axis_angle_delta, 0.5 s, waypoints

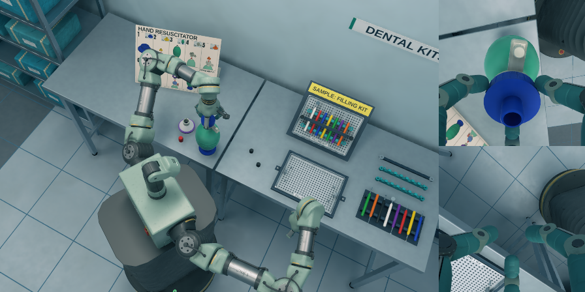R 429 -359 170, 0 0 -100, -66 75 0, 35, tips 0 -26 146, 22 13 146, -22 13 147. L 366 202 260, -1 0 -100, -65 -76 1, 58, tips 0 37 145, 32 -19 146, -33 -19 147. Base. Camera -99 -529 1673, 27 38 -89, 85 -53 4

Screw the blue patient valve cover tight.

right position: -0.1 0.0 0.0; gripper: 3.6; thumb: 0.0 0.0 0.0; index: 0.0 0.0 0.0; middle: 0.0 0.0 0.0
left position: -0.1 0.1 0.1; rotation: -0.16 -0.42 -0.89 0.2; gripper: 6.8; thumb: 0.0 0.4 0.1; index: 0.5 -0.2 0.0; middle: -0.4 -0.3 0.0
base: 0.0 0.0 0.0
